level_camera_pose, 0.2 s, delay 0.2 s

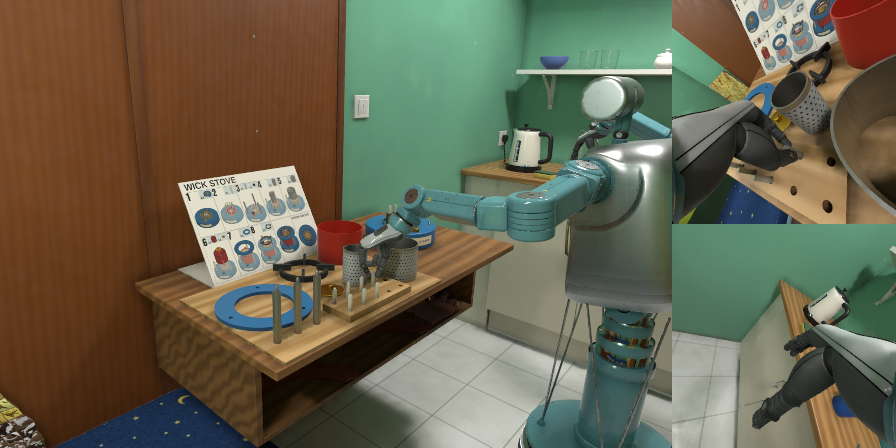R 988 288 1897, 0 100 0, -18 0 98, 96, tips 15 -12 123, 21 106 124, 4 106 125. L 106 476 1154, 1 100 0, 100 -1 2, 0, tips 15 -37 125, 16 -59 125, 7 -44 71. Base. Camera 538, 0 29 96, 100 -2 0
R747572724500600500482500598096t500500500i500500500m500500500 L526619538501600500600499502000t500500500i500500500m500500500 B500500500

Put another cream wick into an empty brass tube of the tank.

L527604542500600500600500499000t500497499i500503499
